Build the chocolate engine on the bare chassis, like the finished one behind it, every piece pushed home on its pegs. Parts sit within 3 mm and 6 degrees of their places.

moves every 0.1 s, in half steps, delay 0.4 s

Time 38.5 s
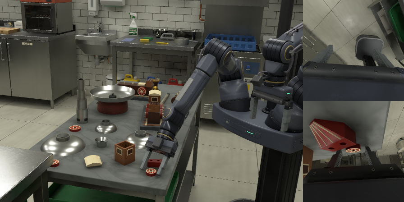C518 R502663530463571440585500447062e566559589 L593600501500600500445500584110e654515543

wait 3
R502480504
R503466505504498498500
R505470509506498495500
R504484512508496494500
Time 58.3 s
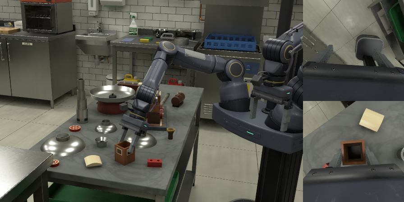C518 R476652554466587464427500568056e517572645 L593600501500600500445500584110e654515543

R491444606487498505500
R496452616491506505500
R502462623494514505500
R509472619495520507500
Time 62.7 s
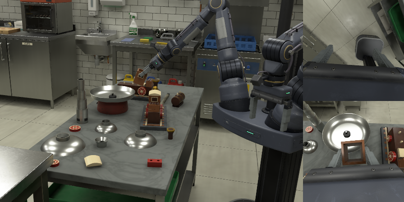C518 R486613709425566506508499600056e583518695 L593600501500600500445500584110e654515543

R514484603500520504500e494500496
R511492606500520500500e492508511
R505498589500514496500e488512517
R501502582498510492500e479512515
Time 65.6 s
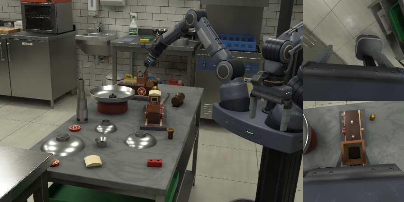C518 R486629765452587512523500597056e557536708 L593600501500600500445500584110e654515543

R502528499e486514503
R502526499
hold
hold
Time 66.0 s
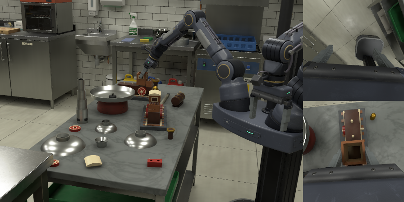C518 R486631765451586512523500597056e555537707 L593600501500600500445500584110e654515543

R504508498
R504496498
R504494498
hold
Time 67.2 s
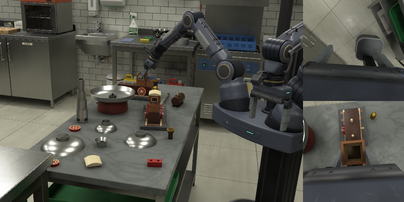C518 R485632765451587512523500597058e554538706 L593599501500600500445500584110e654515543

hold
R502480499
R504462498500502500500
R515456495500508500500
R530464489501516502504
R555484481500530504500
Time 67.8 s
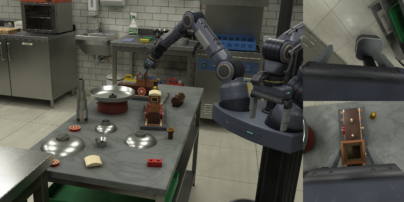C518 R486631765452587512523500597070e554538706 L593600501500600500445500584110e654515543

R580506473500546504500
R599516465502556504500
R606518462503560505500
R602518466503556505500
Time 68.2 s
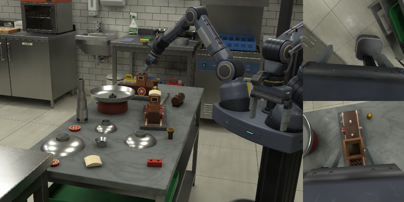C518 R490624764452586516532500595070e557532702 L593600501500600500445500584110e654515543

R595518470504550503500
R587518472504546503500
R578516472504544503500
R575514475503542501500
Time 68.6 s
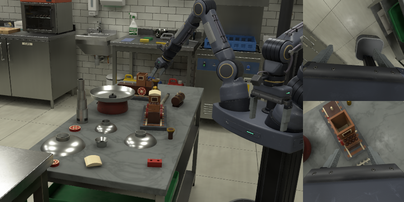C518 R511627756460584536568501574074e565522692 L593600501500600500445500584110e654515543

R579514474503542501500e489496465
R595518470505550502500e506494481
R613522463505560502500e508494489
R612524456504564500500e494498488
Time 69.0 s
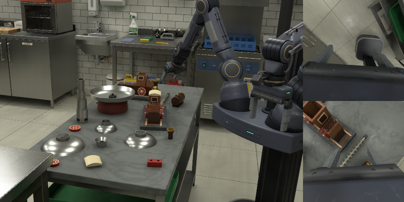C518 R528631750473582550589501546074e567518684 L593600501500600500445500584110e654515543

R589522459502562499500e469508480
R545520468497552499500e455514473
R503516479494542501500e461514484
R461512489487530502500e477512507
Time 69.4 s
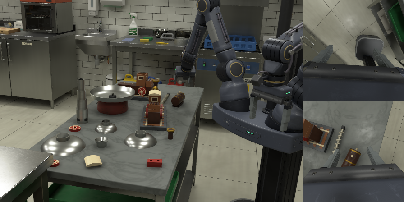C518 R549635742493580560600502509074e567517679 L593599501500600500445500584110e654515543

R434510493484524504500e483512520
R432508494487518505500e485512519
R449506497490512503500
R472502498
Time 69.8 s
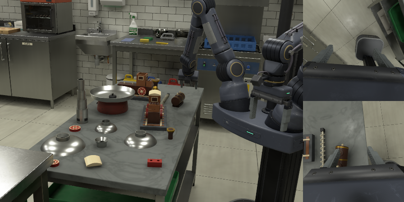C518 R556638736515581556596501473074e561519675 L593600501500600500445500584110e654515543

R491500500496500502500
hold
hold
hold
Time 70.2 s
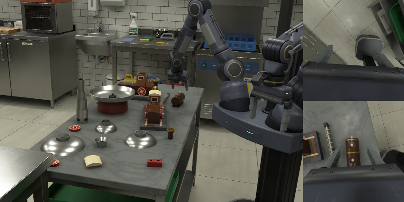C518 R543640735520586547592500462074e557521678 L593600501500600500445500584110e654515543

hold
hold
R503500501
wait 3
R503518501
R502538499500502500500
R502554499
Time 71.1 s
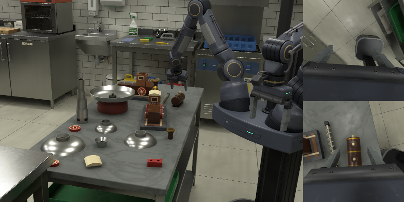C518 R543640735519587546593500462074e557521679 L593600501500600500445500584110e654515543

R500560500
R502556499
R502544499500500500460
R503526501500500500460
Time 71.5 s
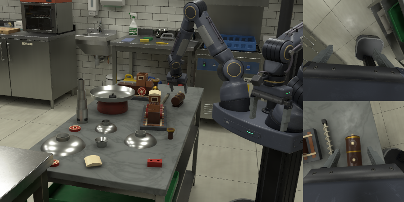C518 R543646735519587546592500462074e552524678 L593600501500600500445500584110e654515543

R503508501501500502460
R502500499501500502460
R502498499500500500460
R501498502500500500490
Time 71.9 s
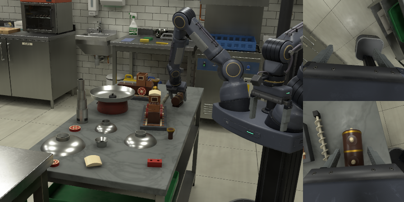C518 R543657735520586546592499461073e539534677 L593600501500600500445500584110e654515543

R501498502500500500490
R502498499500500500490
hold
hold
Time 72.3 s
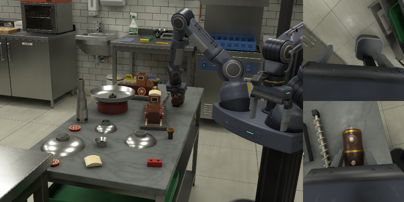C518 R543658735519586547592500461050e537536676 L593600501500600500445500584110e654515543

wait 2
R503478501500498500500
R501452502500494500500
R498422501500484500500e587430508
R498398501500472500500
R496386502500464500500
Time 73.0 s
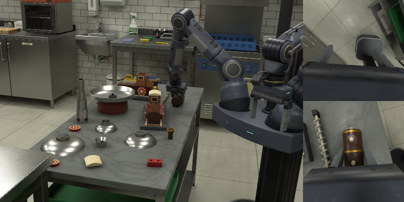C518 R543658735519586547592500461049e537536676 L593600501500600500445500584110e654515543

R495386503500462500500
R475390513500456500500
R450394525500448500500
R422418537502446499500
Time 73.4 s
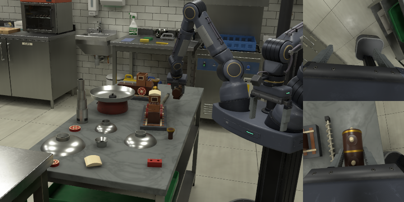C518 R542642735514586548596500473049e556522678 L593600501500600500445500584110e654515543

R402448545502448499500
R398472547500454500500
R402484545501460502500
R403492547503462501500e395520475
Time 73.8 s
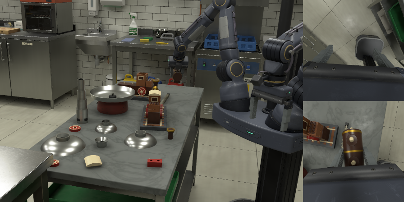C518 R536618738497587550600500507049e590514687 L593600501500600500445500584110e654515543

R397494552503460501500
R391498555501458502500
R386496553501456502500
R386498553500456500500
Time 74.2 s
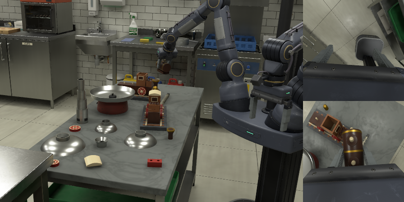C518 R515611747480587545592500540049e577514682 L593600501500600500445500584110e654515543

R389500552500456500500
R393512550501452502500
R404532544499450503500
R430558533499452503500
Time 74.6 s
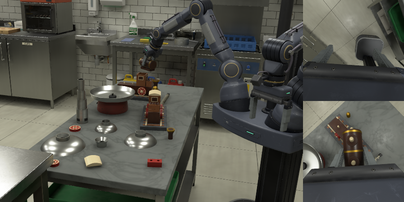C518 R490610759467586538575500566049e558523686 L593600501500600500445500584110e654515543

R467580514501458502500
R498586501501468502500
R513570495500480500500
R516540496500492500500
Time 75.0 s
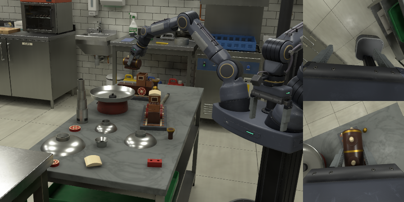C518 R467613769456587524547500588049e545541701 L593600501500600500445500584110e654515543

R512518496
hold
hold
hold
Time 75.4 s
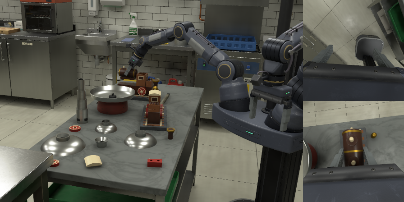C518 R463630771451586512525500597049e543553710 L593599501500600500445500584110e654515543

hold
hold
R504494498
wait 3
R502502499
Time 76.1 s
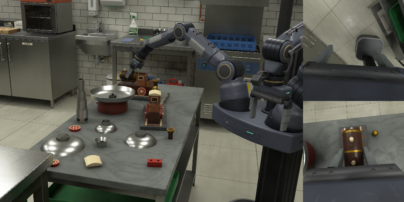C518 R464633770451586512524500597049e543553711 L593600501500600500445500584110e654515543

R504506500
R504508500
R504508500
R502514499
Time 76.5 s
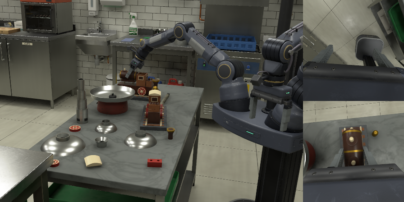C518 R464633770451586512524500597049e543553710 L593600501500600500445500584110e654515543

R504520498
R504524498
R504530498
R504530500
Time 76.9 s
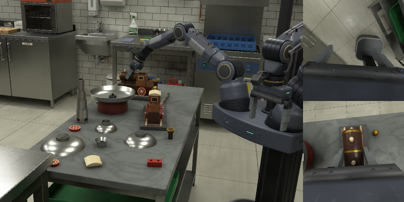C518 R464635770451586512524500597049e543554711 L593600501500600500445500584110e654515543

hold
hold
hold
R504508498
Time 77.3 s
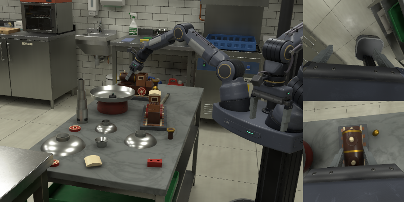C518 R464636770451586513524499597050e542555711 L593600501500600500445500584110e654515543

R504496498
R504494498
hold
hold
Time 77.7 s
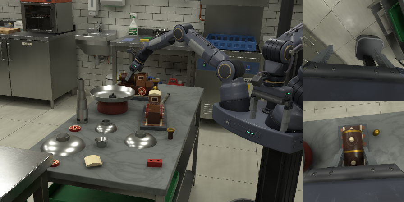C518 R464637770451586512524500597050e542555711 L593600501500600500445500584110e654515543

hold
hold
R504496498499500498513
hold
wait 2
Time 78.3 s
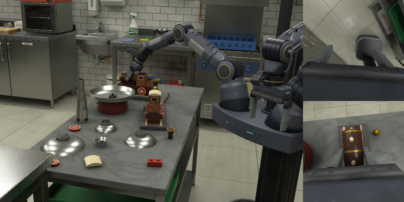C518 R464637770451586512524500597050e543555711 L593599501500600500445500584110e654515543

hold
R503500501500500500500
hold
hold
hold
